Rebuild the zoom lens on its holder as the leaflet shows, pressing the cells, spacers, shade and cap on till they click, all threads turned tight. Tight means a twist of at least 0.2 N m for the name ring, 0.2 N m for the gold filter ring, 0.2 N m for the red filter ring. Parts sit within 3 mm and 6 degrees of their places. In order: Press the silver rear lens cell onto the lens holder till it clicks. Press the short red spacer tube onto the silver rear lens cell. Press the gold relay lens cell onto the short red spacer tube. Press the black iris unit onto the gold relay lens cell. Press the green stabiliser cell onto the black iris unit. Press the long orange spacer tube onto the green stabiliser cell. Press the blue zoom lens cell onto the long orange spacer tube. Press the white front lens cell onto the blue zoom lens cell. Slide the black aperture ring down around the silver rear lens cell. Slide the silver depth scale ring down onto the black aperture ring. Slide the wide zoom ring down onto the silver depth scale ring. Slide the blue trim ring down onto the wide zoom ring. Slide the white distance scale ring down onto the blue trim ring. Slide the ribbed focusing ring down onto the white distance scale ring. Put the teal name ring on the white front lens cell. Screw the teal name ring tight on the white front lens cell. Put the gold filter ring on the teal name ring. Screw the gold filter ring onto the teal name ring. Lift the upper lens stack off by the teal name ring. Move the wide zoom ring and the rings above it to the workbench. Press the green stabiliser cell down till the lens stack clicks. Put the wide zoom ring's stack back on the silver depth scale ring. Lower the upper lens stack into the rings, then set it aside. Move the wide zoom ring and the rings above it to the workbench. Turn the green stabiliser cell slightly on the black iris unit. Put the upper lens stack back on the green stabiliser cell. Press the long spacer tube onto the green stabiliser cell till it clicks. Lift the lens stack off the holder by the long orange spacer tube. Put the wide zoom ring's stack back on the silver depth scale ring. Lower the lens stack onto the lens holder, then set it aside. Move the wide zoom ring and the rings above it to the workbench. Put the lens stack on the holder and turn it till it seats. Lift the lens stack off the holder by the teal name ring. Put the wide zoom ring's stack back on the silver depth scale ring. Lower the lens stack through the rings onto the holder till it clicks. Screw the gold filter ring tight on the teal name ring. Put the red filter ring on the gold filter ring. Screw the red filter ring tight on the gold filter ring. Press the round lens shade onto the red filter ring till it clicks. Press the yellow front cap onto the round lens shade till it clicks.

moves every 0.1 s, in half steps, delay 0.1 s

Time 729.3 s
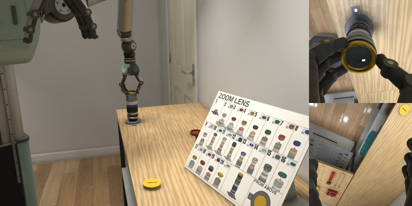C514 R446502438501600500577500564126t500425645i523574647m500574647r477574647e369423436 L465585663500600500599500487048t500530644i523474646m500465647r477474646e470456612

L498502499500574500500
L498502499498574500500
L496502499498568500500
L498502499500542498500
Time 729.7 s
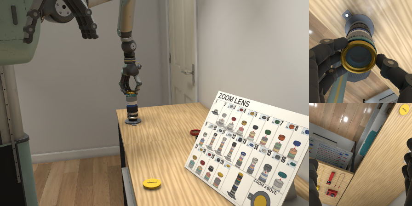C514 R446503438501600500577500564126t500425645i523574647m500574647r477574647e369423436 L464586663500600500578500437048t500530644i523474646m500465647r477474646e473459610

L498502499500516498500
hold
hold
L498502500500530500500
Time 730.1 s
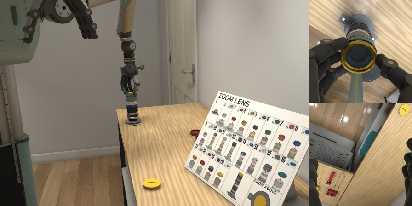C514 R446503438501600500577500564126t500425645i523574647m500574647r477574647e369423436 L464586663501600500564499423048t500530644i523474646m500465647r477474646e473460610

L496502499500560500500
L496502499500572500500
L496502499500574500500
L494502501500574500500t500486497m500511498r500507499
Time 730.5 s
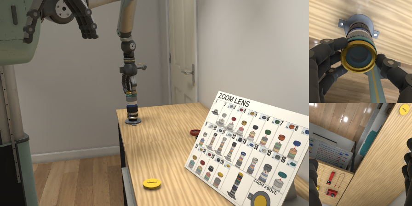C514 R446503438501600500577500564126t500425645i523574647m500574647r477574647e369423436 L464586663500600500533500406048t500530644i523474646m500465647r477474646e475461609

L494502501500568500500
L496502501500542500500
L498502500500514500500
hold
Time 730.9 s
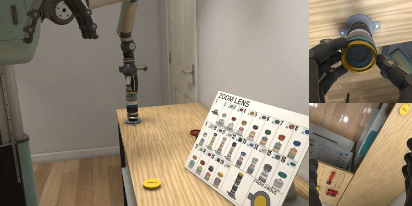C514 R446503438501600500577500564126t500425645i523574647m500574647r477574647e369423436 L463586663500600500490500401048t500531644i523474646m500465647r477474647e476463608

hold
Lt500493498i500504499m500505499r500503499
L496500501t500499500i500501500m500500501r500501500
Lt500501500i500499500m500499500r500499500
Li500499500
Lt500501500i500499500m500499500r500499500
Lt500501500i500499500m500499500r500499500
Lt500505500i500494500m500495500r500494500
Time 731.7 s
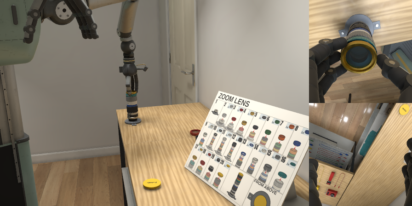C514 R446503438501600500577500564126t500425645i523574647m500574647r477574647e369423436 L463586663500600500487500401052t500533645i523472646m500463647r477473647e476463608

Lt500510500i500487500m500492500r500488500
Lt500508500m500494500
L498498500t500505500i500493500m500497500
Li500499500m500501500
